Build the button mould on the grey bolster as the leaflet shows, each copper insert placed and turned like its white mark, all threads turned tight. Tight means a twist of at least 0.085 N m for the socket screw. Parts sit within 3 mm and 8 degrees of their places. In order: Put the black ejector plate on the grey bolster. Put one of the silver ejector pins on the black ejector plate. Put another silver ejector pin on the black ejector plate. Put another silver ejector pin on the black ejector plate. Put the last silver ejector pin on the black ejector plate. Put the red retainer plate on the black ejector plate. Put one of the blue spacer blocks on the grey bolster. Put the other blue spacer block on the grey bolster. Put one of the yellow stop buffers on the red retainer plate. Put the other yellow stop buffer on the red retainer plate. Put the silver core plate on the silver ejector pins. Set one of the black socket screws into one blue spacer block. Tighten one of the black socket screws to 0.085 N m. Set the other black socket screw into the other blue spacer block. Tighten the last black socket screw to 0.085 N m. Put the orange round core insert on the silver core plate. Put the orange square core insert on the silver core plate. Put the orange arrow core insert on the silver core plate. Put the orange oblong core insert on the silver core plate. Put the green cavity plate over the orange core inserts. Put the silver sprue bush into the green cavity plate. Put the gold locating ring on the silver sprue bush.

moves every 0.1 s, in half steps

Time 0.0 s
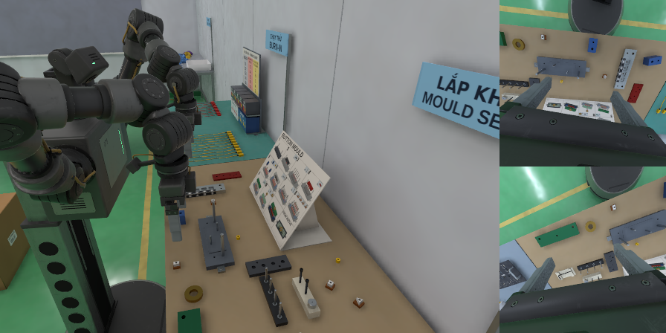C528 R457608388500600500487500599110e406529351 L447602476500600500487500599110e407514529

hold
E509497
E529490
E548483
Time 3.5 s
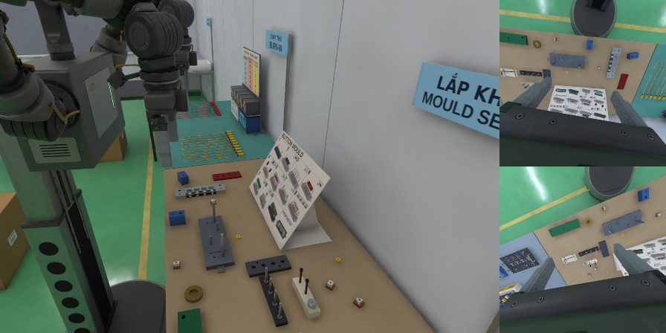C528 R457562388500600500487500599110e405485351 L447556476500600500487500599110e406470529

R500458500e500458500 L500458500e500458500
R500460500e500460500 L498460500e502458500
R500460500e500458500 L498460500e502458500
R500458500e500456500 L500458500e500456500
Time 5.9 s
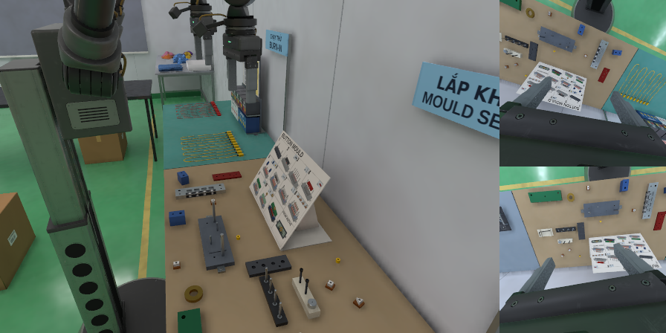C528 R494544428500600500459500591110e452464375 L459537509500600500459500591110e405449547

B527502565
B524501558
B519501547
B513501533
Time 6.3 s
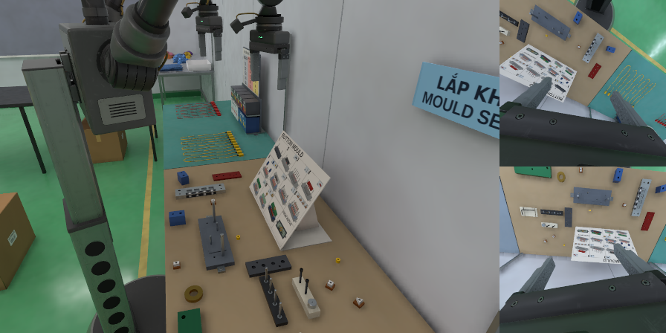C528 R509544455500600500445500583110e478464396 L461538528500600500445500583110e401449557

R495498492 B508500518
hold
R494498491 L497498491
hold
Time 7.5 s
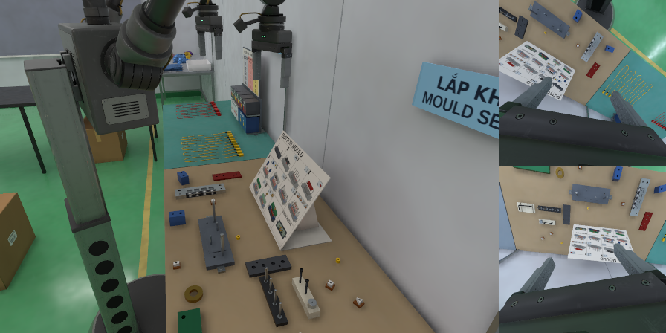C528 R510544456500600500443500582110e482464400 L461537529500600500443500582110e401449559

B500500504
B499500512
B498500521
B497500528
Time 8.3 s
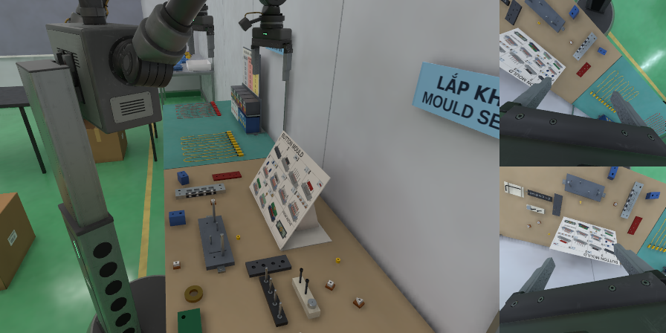C528 R511544479500600500429500571110e492464417 L449537543500600500429500571110e387449561

R499500501 B494500563
B494500568
R497498503 B493499572
B492499576
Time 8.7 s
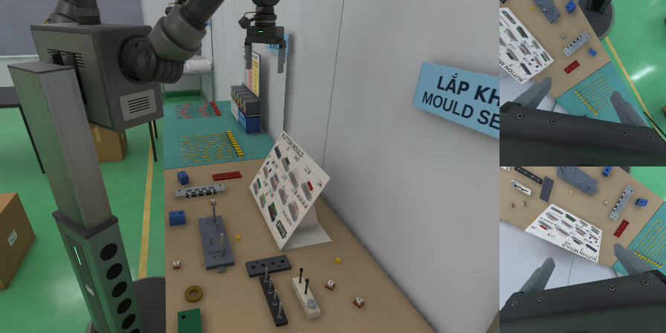C528 R506544506500600500416500554110e501464440 L433537555500600500416500554110e369449559

B492499580
B492499581
B492499583
L498500501 B492499584
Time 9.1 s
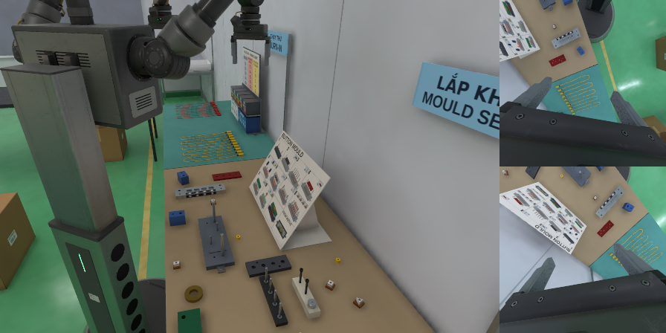C528 R494544535500600500405500532110e505464469 L411537564500600500405500532110e348449553

B492499583
R500500500 B492499582
B492499579
B492499577
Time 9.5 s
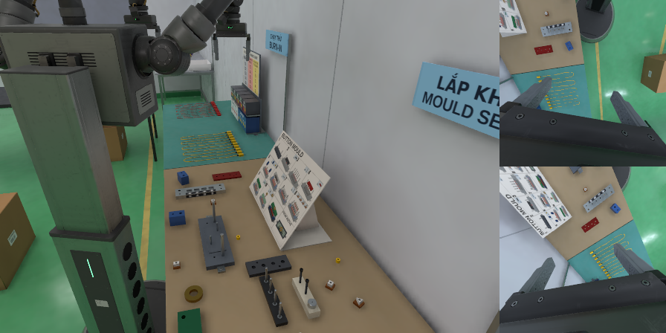C528 R476544560500600500400500508110e502464499 L388537568500600500400500508110e329449542

B493499573
B494499568
B494499564
B494499558
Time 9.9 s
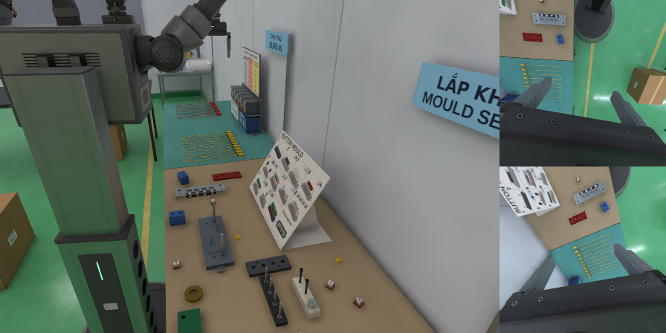C528 R456544577500600500401500488110e494464523 L368537567500600500401500488110e316449529

R502500498 B495500551
B496500543
L502498498 B497500537
R502500498 B497500529
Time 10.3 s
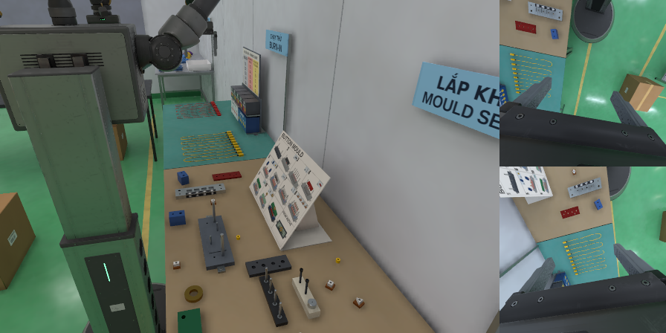C528 R442543585500600500403500476110e486464537 L356537564500600500403500476110e308449519

L504500501 B498500522
B499500513
R502500499 B499500505
B493500498
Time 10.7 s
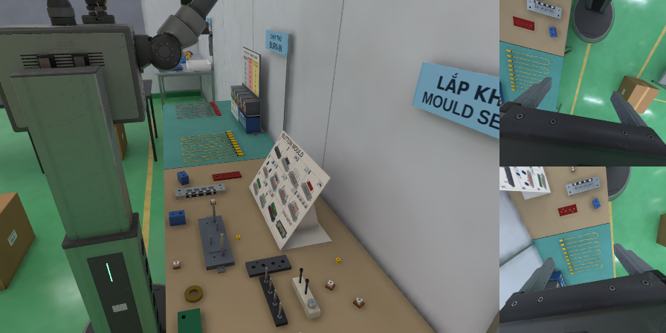C528 R439544586500600500404500473110e483464542 L354537563500600500404500472110e307449515

B482500494
B470500489
B460500484
B450501481
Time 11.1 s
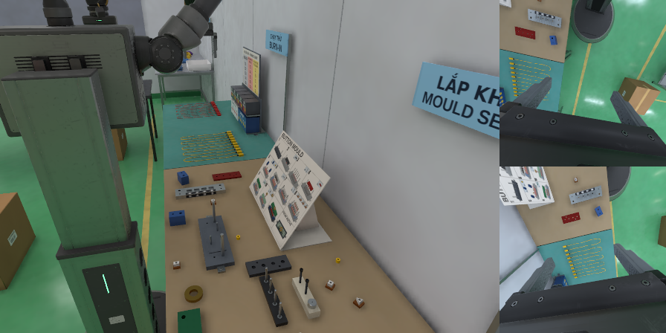C528 R446544571500600499403500475110e488464528 L360538551500600499403500475110e311449506

B443501479
B439501479
L500500500 B435501479
R498500502 B434501478
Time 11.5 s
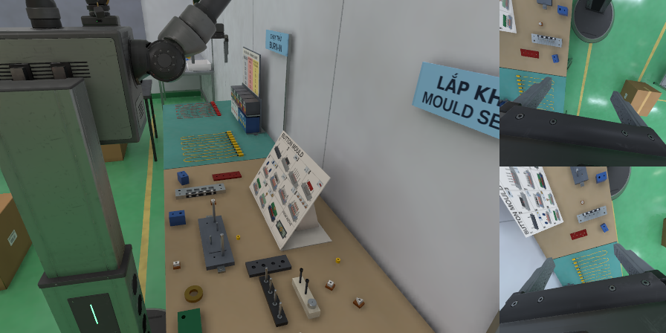C528 R460544539500600500402500482110e498464495 L373537524500600500402500482110e320449484

B437501479
B440501480
B446501482
L498500502 B456501485
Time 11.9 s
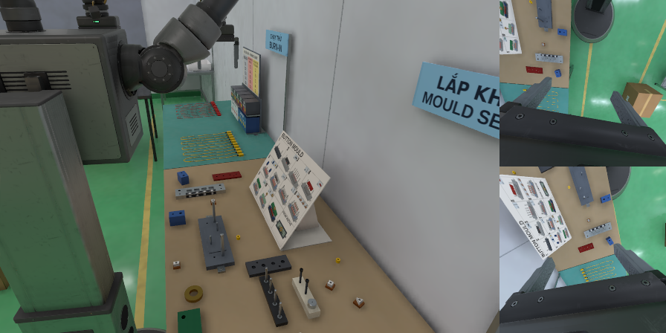C528 R470543508500600501401500487110e506464462 L382537499500600500401500487110e328449462

B465501489
B476500494
B488500498
B497500497
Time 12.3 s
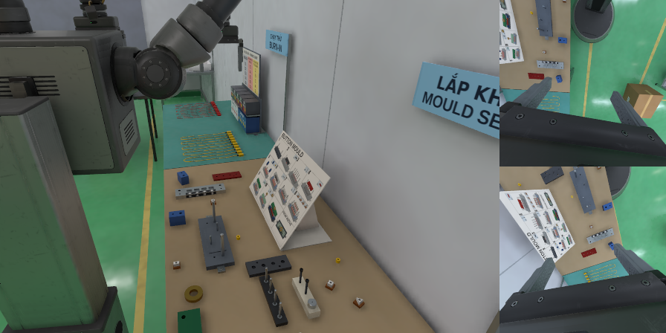C528 R473543498500600500401500489110e509464448 L385537490500600500401500489110e330449452

B502500491
R499502506 B503500483
B503500475
B504500466
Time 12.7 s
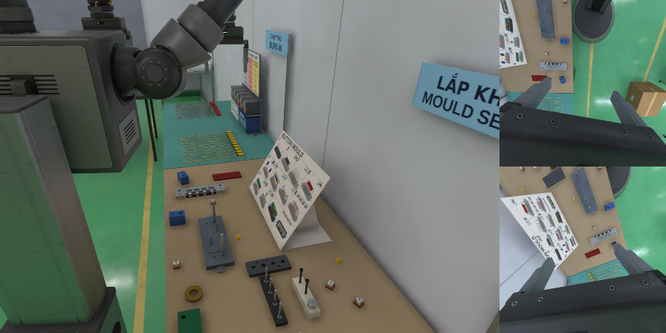C528 R479544496500600500400500495110e511464443 L390537493500600500400500495110e333449456

R504498492 B505500458
B506500452
L502500502 B507500445
B507500439
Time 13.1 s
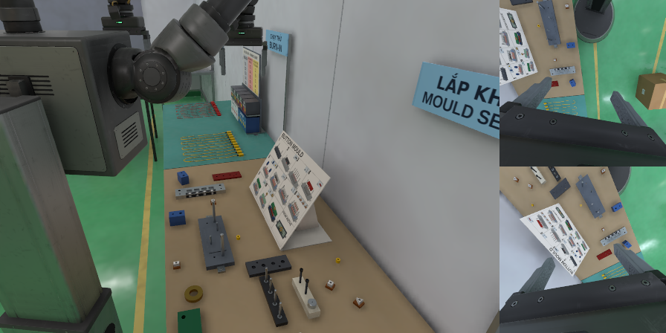C528 R493543482500600500401500511110e517464426 L406537493500600500401500511110e342449465

B507500433
R501500496 B508500427
B509500423
L501500496 B509500421
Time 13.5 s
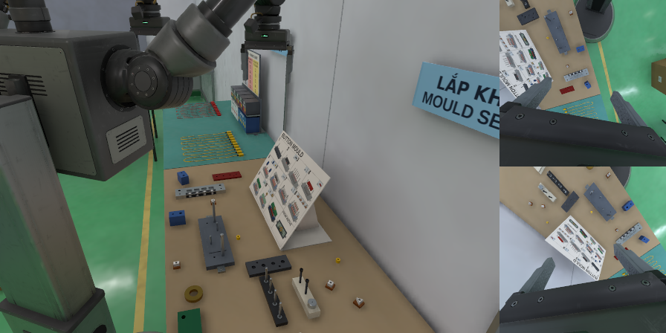C528 R510544459500600500405500532110e521464401 L427537489500600500405500532110e358449476

B510500418
B510500416
B510500415
B510499416
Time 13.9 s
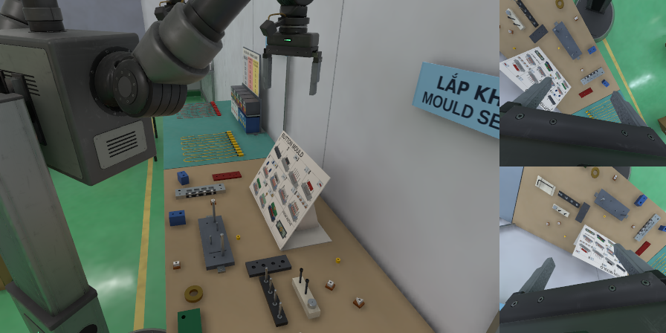C528 R522544431500600500416500555110e518464372 L449537481500600500416500555110e379449484

B510499418
B509499420
B508500424
B508500427
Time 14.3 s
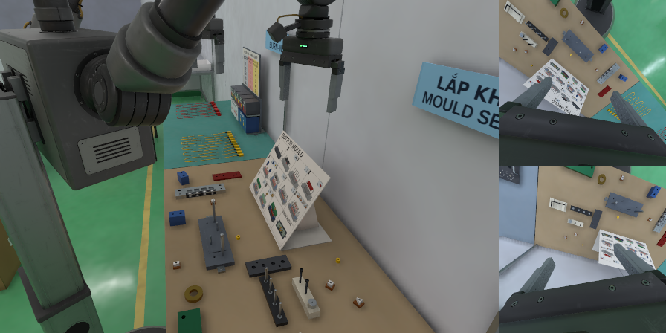C528 R527544401500600500432500573110e509464344 L467537467500600500431500573110e401449487

B508500433
B508500438
B507500444
R500500503 B506500450
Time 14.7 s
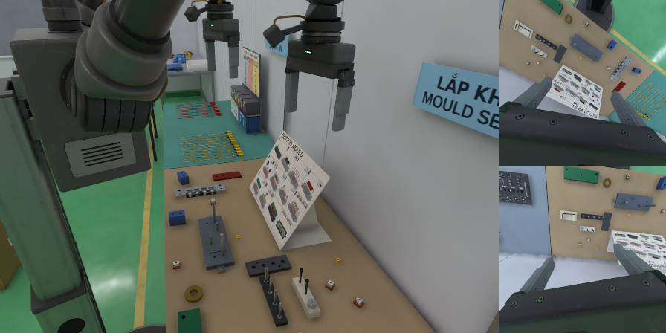C528 R526544379500600500446500584110e497464325 L479537454500600500446500584110e418449485

B505500458
B504500465
B503500474
R498498504 L498500504 B502500483
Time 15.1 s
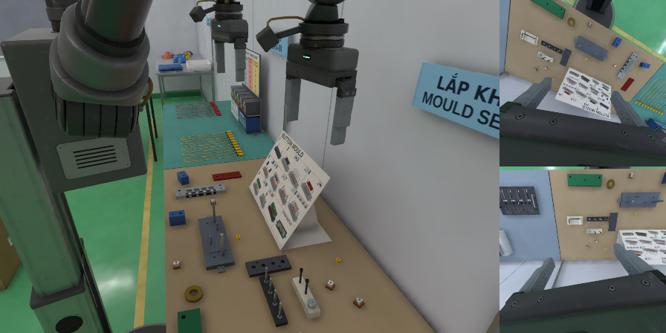C528 R523544367500600500454500589110e489464315 L484537446500600500454500589110e427449483

R499498506 L497500505 B501500491
hold
hold
hold
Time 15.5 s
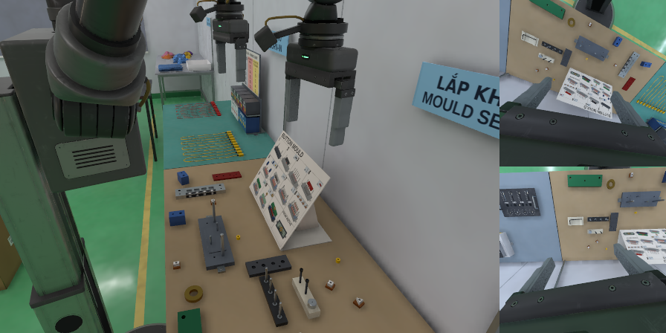C528 R523544366500600500455500589110e487464314 L484537446500600500455500589110e429449483

hold
hold
hold
R502500496
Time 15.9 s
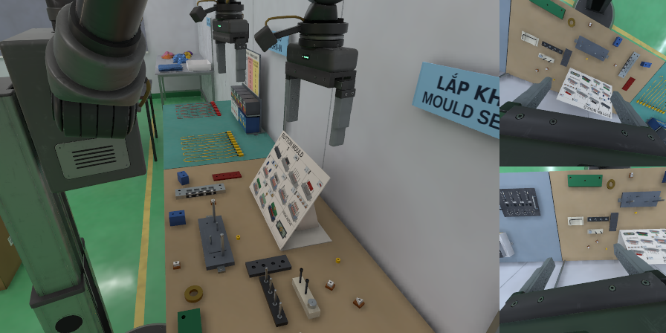C528 R523544366500600500455500589110e487464314 L484537445500600500455500589110e429449483

R504502488503498499500
R505506480505498498500
R508510470507496499500e487516467
R510514461508494497500e483520463
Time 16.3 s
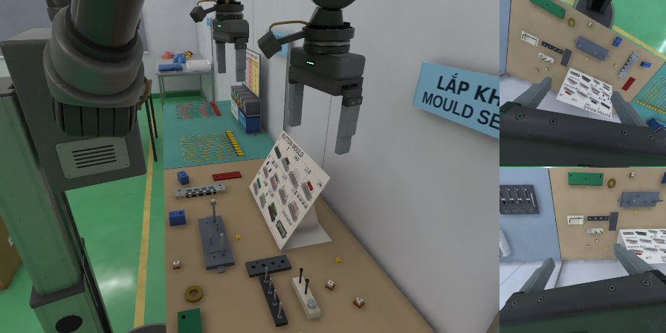C528 R524545362501600504453497588110e486466310 L484537446500600500455500589110e429449483

R511518454511494496500e479528452
R510526449511492496500e481540444
R510534449513490497500e483548440
R508544448513486495500e482558438
